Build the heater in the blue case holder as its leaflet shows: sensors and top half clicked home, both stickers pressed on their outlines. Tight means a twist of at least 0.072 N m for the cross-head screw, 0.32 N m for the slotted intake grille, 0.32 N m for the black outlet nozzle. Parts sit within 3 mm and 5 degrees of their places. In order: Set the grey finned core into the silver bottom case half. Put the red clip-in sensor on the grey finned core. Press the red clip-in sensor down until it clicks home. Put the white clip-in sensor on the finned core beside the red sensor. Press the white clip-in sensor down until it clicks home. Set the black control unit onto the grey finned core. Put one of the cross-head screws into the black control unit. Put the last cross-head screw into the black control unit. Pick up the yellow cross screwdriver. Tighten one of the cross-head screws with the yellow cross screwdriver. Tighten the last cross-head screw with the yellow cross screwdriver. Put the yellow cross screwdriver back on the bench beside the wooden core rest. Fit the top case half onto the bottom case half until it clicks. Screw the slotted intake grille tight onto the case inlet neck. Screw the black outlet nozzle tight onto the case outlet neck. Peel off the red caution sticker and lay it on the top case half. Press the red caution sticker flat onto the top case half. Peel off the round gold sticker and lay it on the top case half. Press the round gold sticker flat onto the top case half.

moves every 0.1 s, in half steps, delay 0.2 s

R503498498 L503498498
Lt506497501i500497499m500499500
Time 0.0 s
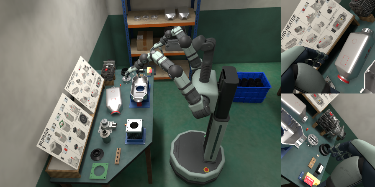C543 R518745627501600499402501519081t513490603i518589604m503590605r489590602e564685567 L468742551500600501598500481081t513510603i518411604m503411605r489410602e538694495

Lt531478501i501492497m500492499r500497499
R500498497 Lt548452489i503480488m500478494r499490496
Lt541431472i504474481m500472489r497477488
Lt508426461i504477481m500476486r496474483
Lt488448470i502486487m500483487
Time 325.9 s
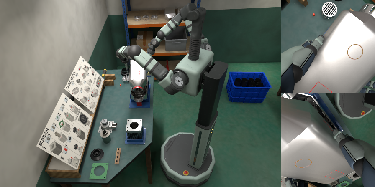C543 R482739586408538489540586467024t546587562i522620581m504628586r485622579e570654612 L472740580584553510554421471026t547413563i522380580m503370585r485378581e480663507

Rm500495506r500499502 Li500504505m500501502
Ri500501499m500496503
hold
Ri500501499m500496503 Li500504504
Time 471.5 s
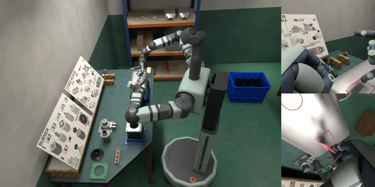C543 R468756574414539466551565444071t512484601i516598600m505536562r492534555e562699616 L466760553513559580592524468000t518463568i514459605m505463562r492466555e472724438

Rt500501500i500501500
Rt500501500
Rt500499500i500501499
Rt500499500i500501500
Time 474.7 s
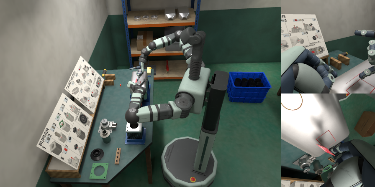C543 R468756574414539466551565444069t512483601i516592603m505536562r492534555e562699616 L466760553513559580592523468000t518463568i514459605m505463562r492466555e472724438

hold
Ri500501500
Ri500501500
hold
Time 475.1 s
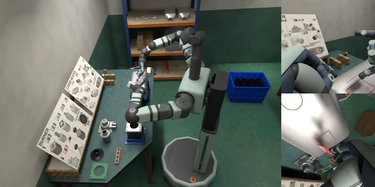C543 R468756574414539466551565444068t512483601i516591603m505536562r492534555e562699616 L466760553513559580592523468000t518463568i514459605m505463562r492466555e472724438

Ri500502499
Ri500501499
hold
Ri500501500
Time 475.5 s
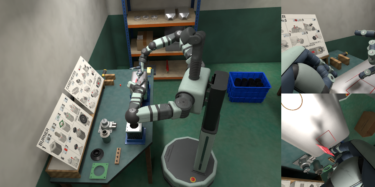C543 R468756574414539466551565444068t512483601i516591603m505536562r492534555e562699616 L466760553513559580592523468000t518463568i514459605m505463562r492466555e472724438

Ri500501500
hold
Ri500502499
Ri500501499
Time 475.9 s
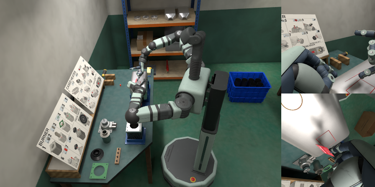C543 R468756574414539466551565444068t512483601i516591603m505536562r492534555e562699616 L466760553513559580592523468000t518463568i514459605m505463562r492466555e472724438

hold
Ri500501500
Ri500501500
hold
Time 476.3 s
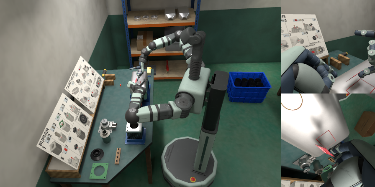C543 R468756574414539466551565444067t512483601i516588604m505536562r492534555e562699616 L466760553513559580592523468000t518463568i514459605m505463562r492466555e472724438

Ri500502499
Ri500501499
Ri500501500
Ri500501500
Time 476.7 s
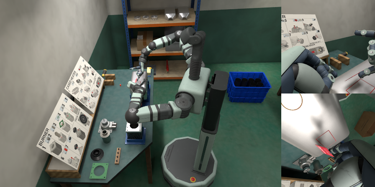C543 R468756574414539466551565444067t512483601i516589604m505536562r492534555e562699616 L466760553513559580592523468000t518463568i514459605m505463562r492466555e472724438

Ri500501500
Ri500502499
hold
hold
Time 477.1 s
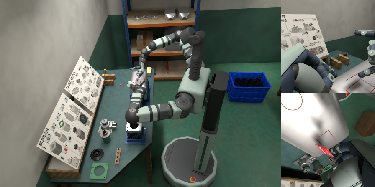C543 R468756574414539466551565444067t512483601i516589604m505536562r492534555e562699616 L466760553513559580592523468000t518463568i514459605m505463562r492466555e472724438

hold
Ri500502499
hold
R503502498501500502500
R506506498502502503500i500502499
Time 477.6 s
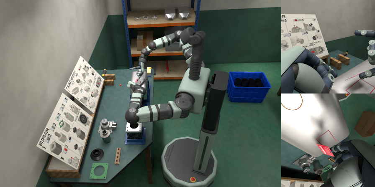C543 R468756574414539466551565444069t512483601i516592602m505536562r492534555e562699616 L466760553513559580592523468000t518463568i514459605m505463562r492466555e472724438

R506508498
R506508498502504499500
R503510498501502489500i500501499
R499508498499502480500i500501499
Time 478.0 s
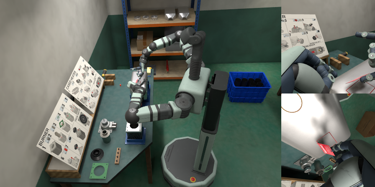C543 R469758574413538468550566443070t512483601i516594602m505536562r492534555e563700616 L466760553513559580592524468000t518463568i514459605m505463562r492466555e472724438

R496506498499500476500
R498508497499500476500i500499500
R498508497499500476500i500499500
R499508498499500473500
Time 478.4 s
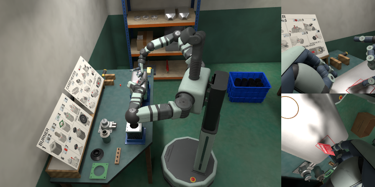C543 R469761574421552468560556443070t512483601i516595601m505536562r492534555e557698613 L465760553513559580592523468000t518463568i514459605m505463562r492466555e472724438

R499508498499500473500i500499500
R498508497499500473500
R498508497497500474500
R497508500499500476500
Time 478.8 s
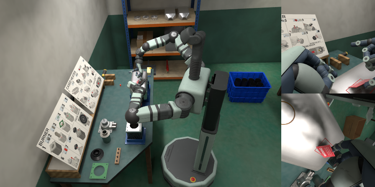C543 R468763574433567467570542442069t512483601i516593601m505536562r492534555e548697607 L466760553513559580592523468000t518463568i514459605m505463562r492466555e472724438

R500510500500500477500
R502508499499500480500e462514474
R502504499500500487500
hold
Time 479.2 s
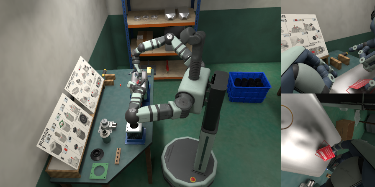C543 R468766574445577467576529442069t512483601i516593601m505536562r492534555e540698602 L466760553513559580592523468000t518463568i514459605m505463562r492466555e472724438

hold
hold
hold
R500496497500498500500
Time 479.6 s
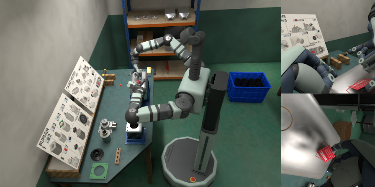C543 R468766574447578467577527442069t512483601i516593601m505536562r492534555e539698601 L466760553513559580592524468000t518463568i514459605m505463562r492466555e472724438

R499496496500496500500 L502500499
R501496494500490500500
R502496493500486500500
R499498493500484503500
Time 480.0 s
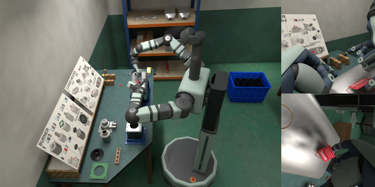C543 R468765573449578465579527445069t512483601i516593601m505536562r492534555e538698599 L466760553513559580592523468000t518463568i514459605m505463562r492466555e472724438

R498498491501484502500
R501500492500484500500
R499500493499486498500
R501504494499490493500
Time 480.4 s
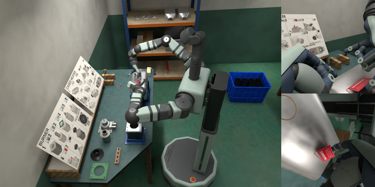C543 R467765572453578459585527455069t512483601i516593601m505536562r492534555e535697595 L466760553513559580592523468000t518463568i514459605m505463562r492466555e472724438

R500506497500494490500
R500508497498498488500
R502506499499500486500
R502506499500500484500
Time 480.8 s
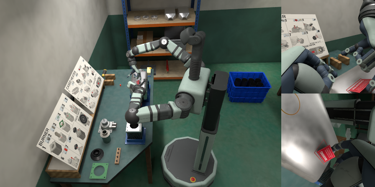C543 R467767571460580456589521459069t512483601i516593601m505536562r492534555e530699590 L466760552513559580592523468000t518463568i514459605m505463562r492466555e472724438

R502506499500500484500
R502506499499500486500
R502504499498500488500
hold
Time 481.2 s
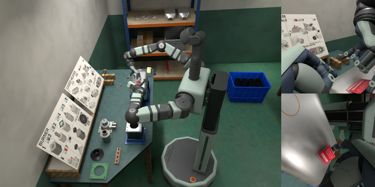C543 R467768571470584455591511459069t512483601i516593601m505536562r492534555e525703585 L466760552513559580592523468000t518463568i514459605m505463562r492466555e472724438

hold
hold
hold
hold
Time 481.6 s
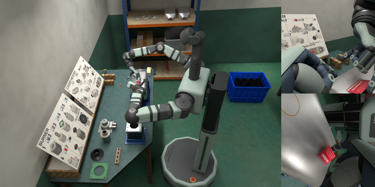C543 R467769571472585455591508459069t512483601i516593601m505536562r492534555e524704584 L466760552513559580592524468000t518463568i514459605m505463562r492466555e472724438

R506500501
hold
hold
hold
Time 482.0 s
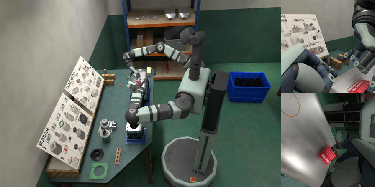C543 R467769571472585455591508459069t512483601i516593601m505536562r492534555e524704585 L466760552513559580592523468000t518463568i514459605m505463562r492466555e472724438

R503498500500504500500
R504498502502508499500
R505500503499508496500
R505502503499508493500
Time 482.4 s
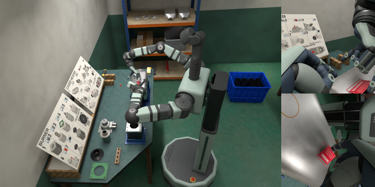C543 R467769571471585456590508457069t512483601i516593601m505536562r492534555e525704585 L466760552513559580592523468000t518463568i514459605m505463562r492466555e472724438

R504504502500506490500
R503506500500504487500
R502506499500504487500
R504506499500504487500
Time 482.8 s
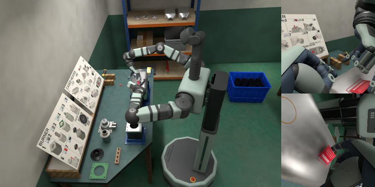C543 R468770572476587457588501452069t512483601i516593601m505536562r492534555e523706584 L466760553513559580592523468000t518463568i514459605m505463562r492466555e472724438

R504504499499502486500
R504504499499502486500
R503504500500502490500
R504504499501502492500
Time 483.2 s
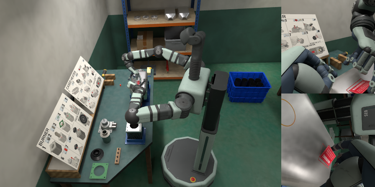C543 R468771572484589457587491451069t512483601i516593601m505536562r492534555e520712581 L466760552513559580592523468000t518463568i514459605m505463562r492466555e472724438

hold
hold
hold
hold
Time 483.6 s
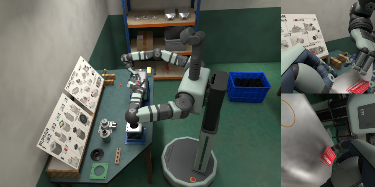C543 R468772572487590457586488450069t512483601i516593601m505536562r492534555e519714580 L466760552513559580592523468000t518463568i514459605m505463562r492466555e472724438

hold
R503498500500498500500
R502498499500494500500
R503500498500494500500
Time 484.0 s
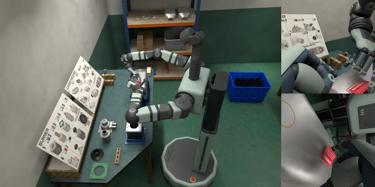C543 R468772572487590457586488450069t512483601i516593601m505536562r492534555e518714580 L466760552513559580592524468000t518463568i514459605m505463562r492466555e472724438

R503500498500496500500
hold
R506498498500498500500
hold
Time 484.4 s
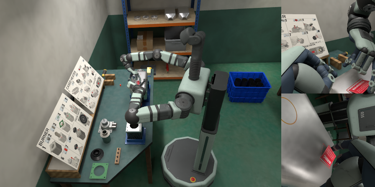C543 R467772572489590457588488453069t512483601i516593601m505536562r492534555e518715579 L466760552513559580592523468000t518463568i514459605m505463562r492466555e472724438

hold
hold
hold
L507504509
L511508520498502501500
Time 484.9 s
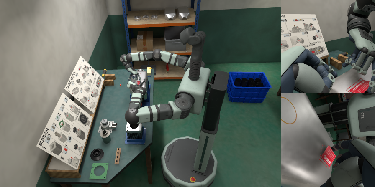C543 R468772572489590457588488454069t512483601i516593601m505536562r492534555e518715579 L466760552513559580592523468000t518463568i514459605m505463562r492466555e472724438

L514512527
L516514533498500501500
L516516533
L516516530498500501500
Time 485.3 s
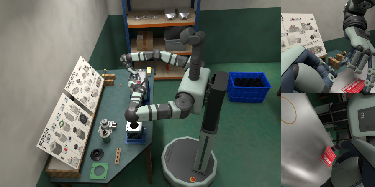C543 R468772572489590457588488454069t512483601i516593601m505536562r492534555e518715579 L467762557513560579591524467000t518463568i514459605m505463562r492466555e471725444

L515514526
L515510519
L511508514
L509506511
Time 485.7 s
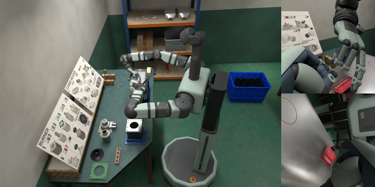C543 R468772572489590457588488454069t512483601i516593601m505536562r492534555e518715579 L470766563513560579591524467000t518463568i514459605m505463562r492466555e470727451

L507504505e498514507
hold
hold
hold
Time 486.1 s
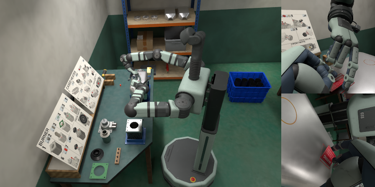C543 R468772572489590457588488454069t512483601i516593601m505536562r492534555e518715579 L472767565513560579591524467000t518463568i514459605m505463562r492466555e470728453

L503498500
hold
L504502499
L506506501
L506506501
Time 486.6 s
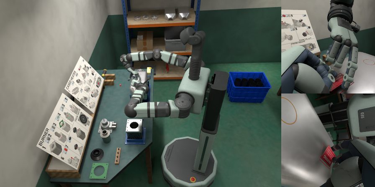C543 R468772572489590457588488454069t512483601i516593601m505536562r492534555e518715579 L472767565513560579591524467000t518463568i514459605m505463562r492466555e470729453

L503504500
L502504499
L502506499
L502506499
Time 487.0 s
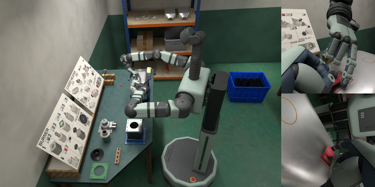C543 R468772572489590457588488454069t512483601i516593601m505536562r492534555e518715579 L472769565513560579591524467000t518463568i514459605m505463562r492466555e470729453

L503504500
L504504499
hold
Ri500499500 L502502499
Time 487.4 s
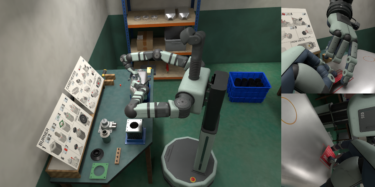C543 R468772572489590457588488454069t512483601i516593601m505536562r492534555e518715579 L472770565513560579591524467000t518463568i514459605m505463562r492466555e470730453

Ri501499500
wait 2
R507490502499500506500
R512480506499502511500i501500500 L502502499
R520470515499504518500 L502504499
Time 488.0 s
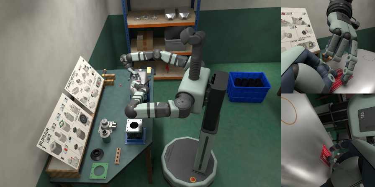C543 R468772572489590457588488454069t512483601i517592601m505536562r492534555e518714579 L472770565513560579591524467000t518463568i514460605m505463562r492466555e470730453

R527464524501504524500
R530456535502506529500i501500500
R534456542501508530500
R536460548499510531500
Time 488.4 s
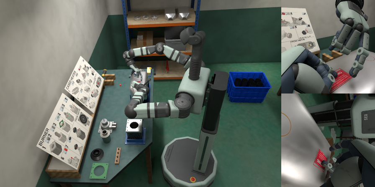C543 R471765576474587457587502451069t512483601i518592601m505536562r492534555e528699589 L472770565513560579591524467000t518463568i514460605m505463562r492466555e470730453

R535466554499510531500
R534472560496510531500
R534478562496510531500
R534482565496510531500 Li500501500
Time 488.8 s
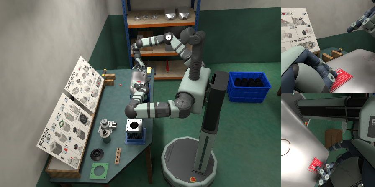C543 R478757587452578460581522445069t512483601i519592601m505536562r492534555e547693603 L472770565513560579591524467000t518463568i514460605m505463562r492466555e470730453

R534482562498508530500
R531484555497508525500
R524488543498508520500
R513494523499504511500
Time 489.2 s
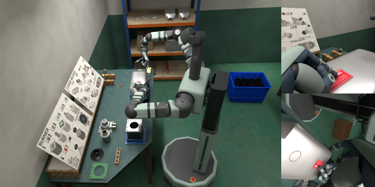C543 R484752601433563462570538439069t512483601i519592601m505536562r492534555e564694613 L472770565513560579591524467000t518463568i514460605m505463562r492466555e470730453

hold
R500498497 L502504499
R500498497500500500500
Rt501508503i494485504
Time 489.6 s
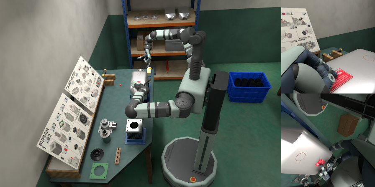C543 R486751606427558463565542437069t512483601i519592601m505536562r492534555e568695615 L472770565513560579591524467000t518463568i514460605m505463562r492466555e470730453

Rt501511504i494480504 L503500498
Rt501513503i496480503 L503498495
Rt500512501i499486501 L507496487
Rt500511500i500488500 L509494480
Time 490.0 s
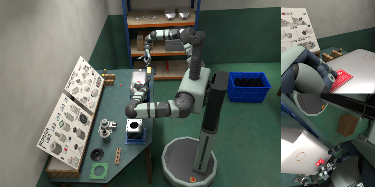C543 R486751606427558463565542437053t513491604i513576605m505536562r492534555e568695615 L472770565513560579591524467000t518463568i514460605m505463562r492466555e470730453

Rt500510500i500489500 L508500481
Rt500511500i500490500 L506508485
Rt500511500i500496500 L504510492
Rt500510500i500496500 L502512496
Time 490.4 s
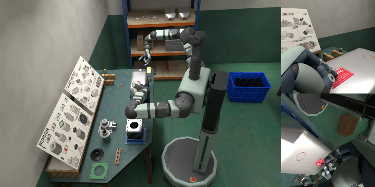C543 R486751606427558463565542437031t513505605i513561605m505536562r492534555e568695615 L474770562513560579591524467000t518463568i514460604m505463562r492466555e470730450

Rt500510500
Rt500504500i500499500 L500508497
Rt499500500i500498500r500500499 L500502500
Rt500501500i499500500r500500501 L501496504
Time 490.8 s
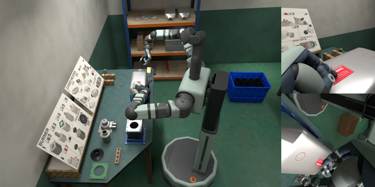C543 R486751606427558463565542437016t513518605i513556605m505536562r492534555e568695615 L474770562513560579591524467000t518463568i515459605m505463562r492466555e470731450

Rt500505500r500500501 L502492519
Rt500503500i500499500r500501500 L505492532
Rm500500499r500500499 L505498529i500499500
Rt500502500i501500500m500500501 L503504520
